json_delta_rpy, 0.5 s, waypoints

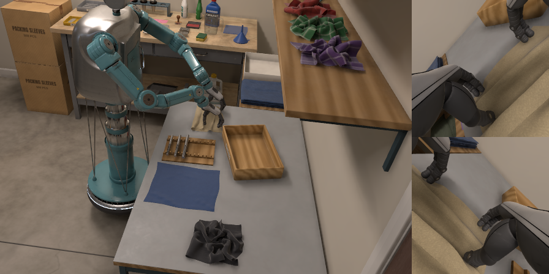R 565 -68 822, -4 0 -100, 100 7 -4, 60, tips 15 10 124, 21 86 126, 4 84 125. L 564 95 816, -4 0 -100, -100 7 4, 44, tips 15 -17 124, 21 -76 125, 4 -76 125. Base. Camera 683 -1730 1960, -7 80 -59, 99 13 6

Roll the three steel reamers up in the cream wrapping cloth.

{"right": {"position": {"x": 8.8, "y": 0.0, "z": 2.4}, "rotation": {"roll": 0.0, "pitch": 0.5, "yaw": 0.0}, "grip": 0.75, "thumb": {"thumb_x": 0.1, "thumb_y": -6.3, "thumb_z": -0.1}, "index": {"index_x": 0.0, "index_y": 5.3, "index_z": -0.2}, "middle": {"middle_x": 0.0, "middle_y": 6.2, "middle_z": 0.0}}, "left": {"position": {"x": 0.0, "y": 0.0, "z": -1.0}, "rotation": {"roll": 0.0, "pitch": 0.1, "yaw": 0.0}, "thumb": {"thumb_x": 0.2, "thumb_y": 0.4, "thumb_z": -0.2}, "index": {"index_x": 1.0, "index_y": 0.0, "index_z": 0.0}, "middle": {"middle_x": 0.0, "middle_y": -0.2, "middle_z": 0.1}}, "base": {"forward": 0.0, "left": -0.2, "turn_left": 0.0}}
